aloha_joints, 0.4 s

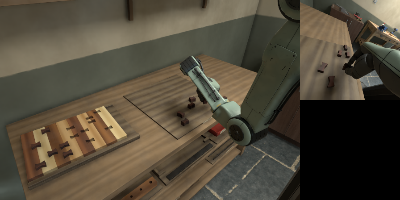R joints 20 1 112 -43 -110 91, 394 -269 86, 9 -12 -99, -58 -81 4, 1, tips 20 41 148, 21 69 150, 8 52 80, -13 49 72. Torso joints 701. Base. Camera 38 557 649, 56 -61 -56, -74 -67 0
[0.357, 0.012, 1.952, -0.756, -1.920, 1.591, 0.00, 0.020, 0.041, 0.148, 0.021, 0.069, 0.150, 0.008, 0.052, 0.080, -0.013, 0.049, 0.072, 0.701, 0.000, 0.000, 0.000]

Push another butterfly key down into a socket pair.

[0.085, 0.010, 1.985, -0.757, -1.916, 1.537, 0.00, 0.020, 0.048, 0.147, 0.022, 0.063, 0.148, 0.008, 0.053, 0.079, -0.013, 0.051, 0.070, 0.701, 0.000, 0.000, 0.000]
